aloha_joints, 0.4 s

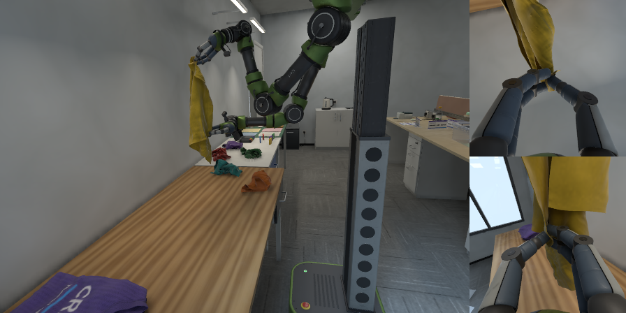R joints -13 17 74 88 -90 3, 602 115 1188, 46 88 -6, 88 -47 -1, 0, tips 0 -5 146, 12 5 147, -12 5 147. L joints -26 39 124 -72 -99 -115, 622 147 1523, 79 16 -59, 5 94 33, 0, tips 0 8 144, 12 -4 147, -12 -5 144. Torso joints 838. Base. Camera 171 1290 1411, 25 -93 -27, -97 -25 -6
[-0.460, 0.688, 2.173, -1.257, -1.735, -2.003, 0.00, 0.000, 0.008, 0.144, 0.012, -0.004, 0.147, -0.012, -0.005, 0.144, -0.219, 0.297, 1.293, 1.533, -1.567, 0.059, 0.00, 0.000, -0.005, 0.146, 0.012, 0.005, 0.147, -0.012, 0.005, 0.147, 0.838, 0.000, 0.000, 0.000]

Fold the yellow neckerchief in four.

[-0.460, 0.688, 2.173, -1.258, -1.735, -2.003, 0.00, 0.000, -0.012, 0.133, 0.012, 0.014, 0.138, -0.012, 0.007, 0.139, -0.219, 0.297, 1.293, 1.533, -1.567, 0.059, 0.00, 0.000, 0.019, 0.131, 0.012, -0.015, 0.137, -0.012, -0.015, 0.136, 0.838, 0.000, 0.000, 0.000]
